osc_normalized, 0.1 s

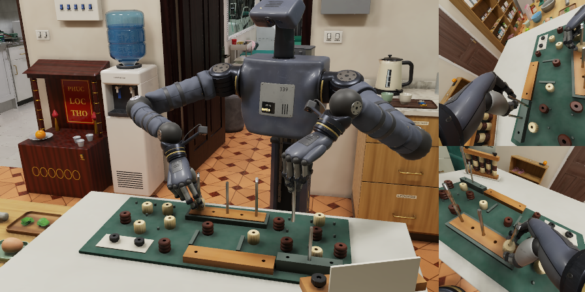R 535 -96 58, -15 38 -91, 93 37 0, 25, tips 15 24 124, 24 64 126, 6 65 125, -10 43 56, -22 42 51. L 616 207 198, 7 -5 -100, -78 63 -8, 0, tips 15 -37 124, 16 -55 125, 7 -45 63, -10 -41 56, -22 -41 51. Base. Camera 1492 432 630, -85 -40 -35, -43 90 -2

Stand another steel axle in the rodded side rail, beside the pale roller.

[-0.001, 0.000, -0.004, 0.000, 0.000, 0.000, 0.77, -0.006, -0.037, 0.012, 0.006, 0.025, 0.013, 0.000, 0.006, 0.006, 0.000, 0.000, 0.000, 0.000, 0.000, 0.000, -0.048, -0.146, 0.002, -0.012, -0.007, 0.048, 0.99, 0.000, 0.000, 0.000, 0.000, 0.000, 0.000, 0.000, 0.000, 0.000, -0.006, -0.011, -0.003, 0.000, 0.000, 0.000, 0.000, 0.000, 0.000]
